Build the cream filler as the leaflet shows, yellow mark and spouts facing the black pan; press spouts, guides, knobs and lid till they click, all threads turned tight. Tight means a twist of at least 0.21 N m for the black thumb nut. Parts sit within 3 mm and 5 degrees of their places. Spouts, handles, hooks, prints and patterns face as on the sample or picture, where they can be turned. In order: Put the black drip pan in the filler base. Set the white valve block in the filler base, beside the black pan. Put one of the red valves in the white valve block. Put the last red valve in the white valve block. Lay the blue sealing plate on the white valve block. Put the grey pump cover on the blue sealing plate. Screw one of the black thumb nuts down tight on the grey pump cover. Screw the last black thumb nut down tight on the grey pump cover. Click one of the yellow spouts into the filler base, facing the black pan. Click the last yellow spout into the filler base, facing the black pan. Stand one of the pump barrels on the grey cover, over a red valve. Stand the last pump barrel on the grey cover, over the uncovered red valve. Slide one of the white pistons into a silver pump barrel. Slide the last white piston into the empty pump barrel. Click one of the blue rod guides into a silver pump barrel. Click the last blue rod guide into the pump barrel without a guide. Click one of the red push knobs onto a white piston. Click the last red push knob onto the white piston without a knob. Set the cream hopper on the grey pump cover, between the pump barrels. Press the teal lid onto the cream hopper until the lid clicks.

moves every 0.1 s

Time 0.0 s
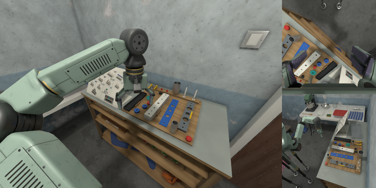C534 R494571332500600500401500486120e426544285 E491534

hold
R500497500
R500490500e500491500
R500482500e500482500
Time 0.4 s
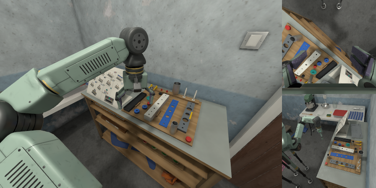C534 R494570332500600500401500486120e426545285 E491534

R500476500e500477500
R500474500e501476500
R500477500e501478500
R500481500e500480500
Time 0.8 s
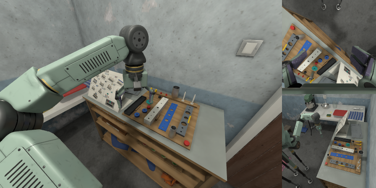C534 R494569332500600500401500486120e426544285 E491534

R500485500e499482500
R500491500e498488500
hold
hold
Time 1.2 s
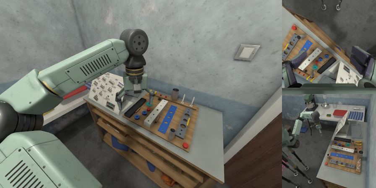C534 R494571332500600500401500486120e426544285 E491534

hold
hold
R503497499499499497460
R507494497498498494460
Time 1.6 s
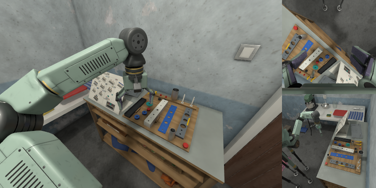C534 R495570332503600499401503484118e426544285 E491534

R513489494497497488460
R518484492495495482460
R519477488491494477460
R518472485488494474500
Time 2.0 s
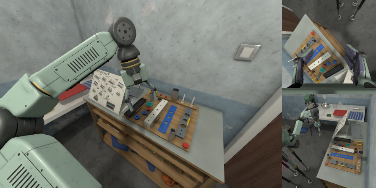C534 R503562328531595490407528476086e423549285 E491534

R513468484485495473500e490520498
R507467483483497474500e490521497
R499467483481498475500e491524499
R492468483479500476500e491527499
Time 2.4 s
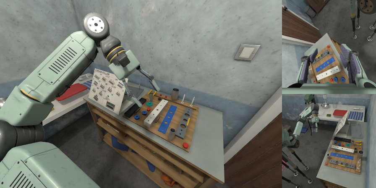C534 R504547320564571470425552460069e419558284 E491534

R485470484477502478500
R479473485477504480500
R473475486476507482500
R467477486476510483500e496526501
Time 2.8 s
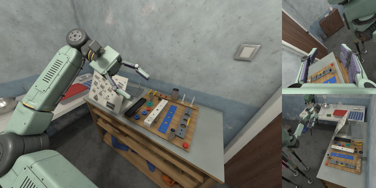C534 R494535314577535447437556446069e416570284 E491534

R462482488476514485500e498527503
R458487489477516487500e500528505
R456492491478519491500e502524507
R456496493481522493500e505525511
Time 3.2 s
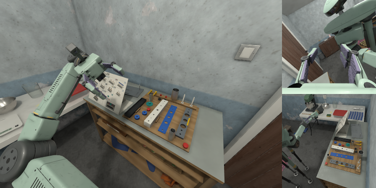C534 R476530309564500423432548444069e416582285 E491534

R459499494485524496500e517542528
R461503496488525499500e534562545
R463507498492527502500e552564555
R466510499496529504500e559552552
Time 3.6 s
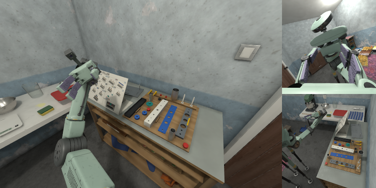C534 R459531308532487406415541465069e429604302 E491534

R471510500500529506500e564536548
R475510501505529507500e563522542
R479511504510528507500e564510538
R483513506513528507500e564503534
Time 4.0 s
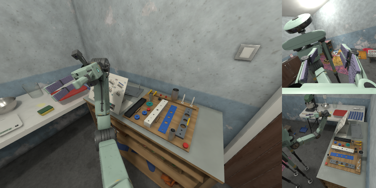C534 R448536309492497400406532506069e456614320 E491534

R488515510517526507500e565496529
R491517513520525506500e567490526
R496518515522523505500e567486521
R500519518523520503500e565484515
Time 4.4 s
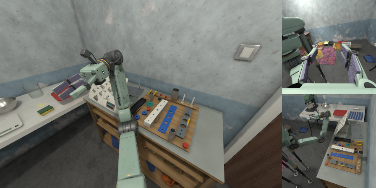C534 R444542314462519410411519542069e483611330 E491534

R505521522525519500500e570480510
R511524526527518498500e570476505
R518526529528516496500e573474498
R524528531528514493500e572471492
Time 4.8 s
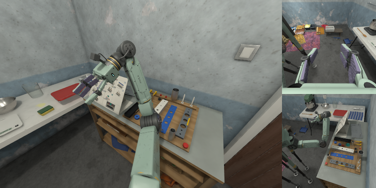C534 R448552325442551436426499567069e513601333 E491534

R532529533526513490500e570470485
R539530533525511487500e568471478
R544528530522509485500e561469474
R549527528520507484500e558468469
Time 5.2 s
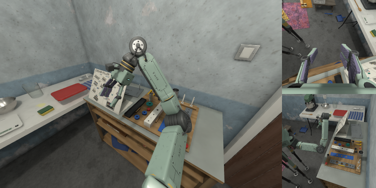C534 R464566338447579470436485575069e541589324 E491534

R552524524517506484500e555463462
R557523520515505482500e553459455
R558521515512504482500e545455451
R558519510509503483500e537451447
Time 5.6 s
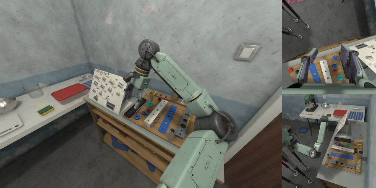C534 R492577348471595494437486576069e564572305 E491534

R560517506506503483500e528449445
R561514502505503483500e519452447
R553511499503502485500e511469461
R543509497502501488500e507486475
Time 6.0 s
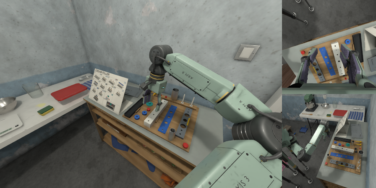C534 R516583348494600500438496578069e573553283 E491534

R527505497501501492500e505496486
R516503498500501495500
R506501499
hold
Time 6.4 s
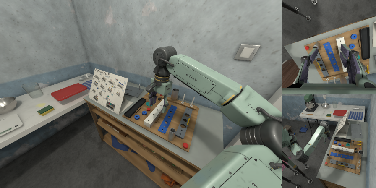C534 R522584347500600500438500579069e574552279 E491534

hold
B501501499
B503503497
B506507493
B509512489
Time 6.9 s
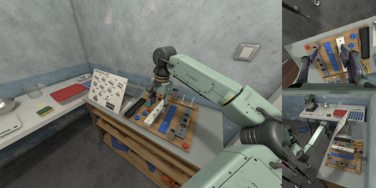C534 R522584347500600500438500579069e574552279 E491534

B513516485
B517519481
B519522478
B522525475
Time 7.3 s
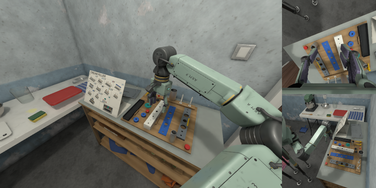C534 R522584347500600500438500579069e574552279 E491534

B525528472
B528531469
B529533467
B531535465
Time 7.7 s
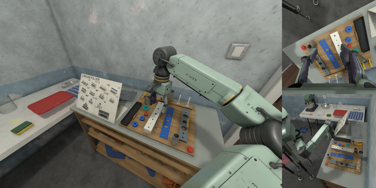C534 R522584347500600500438500579069e573552280 E491534

B533537462
B535539461
B537541459
B537541459
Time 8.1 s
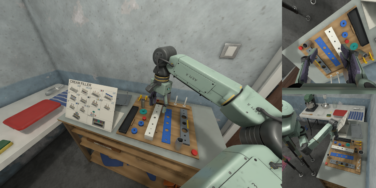C534 R522584347500600500438500579069e574552279 E491534

B538542457
B538542457
B539543456
B539543456
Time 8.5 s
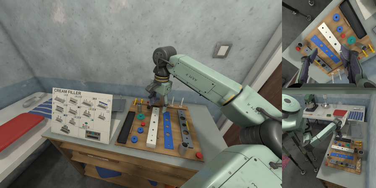C534 R522584347499600500438500579069e573552280 E491534

B537541459
B536540459
B535539460
B533537462
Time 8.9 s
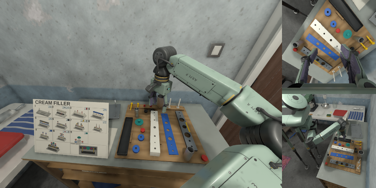C534 R522584347500600500438500579069e574552279 E491534

B532536464
B530534467
B528532469
B525528471
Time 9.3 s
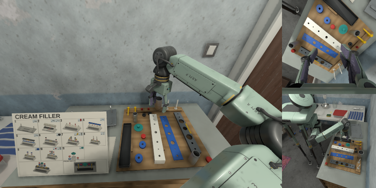C534 R522584347500600500438500579069e574552279 E491534

B522525474
B520523477
B516519481
B513516485
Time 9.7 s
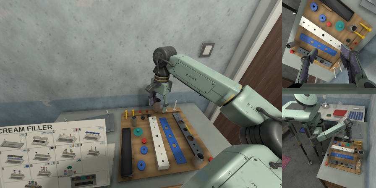C534 R522584347500600500438500579069e574552279 E491534

B510512488
B507508492
B504504496
hold
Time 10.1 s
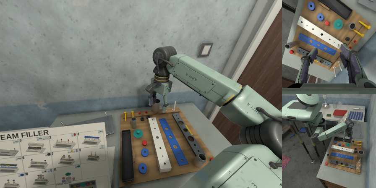C534 R522584347500600500438500579069e574552279 E491534

hold
hold
R496503499500506500500
R491508497500513500500
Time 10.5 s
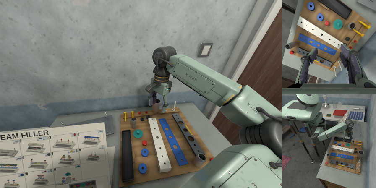C534 R522584347500600500439500579069e574552279 E491534

R484513494500522500500
R477518492500530500500
R474521491500535500500
R473522490500537500500e496494503
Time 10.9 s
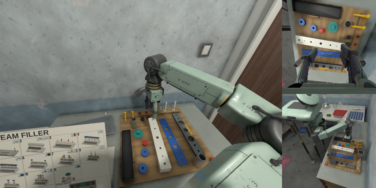C534 R513592344500600500479500598069e573548279 E491534

R473521490500538501500e497501508
R473521490500537501500e498508512
R473522490500537500500e496509515
R472523490500538500500e496513518
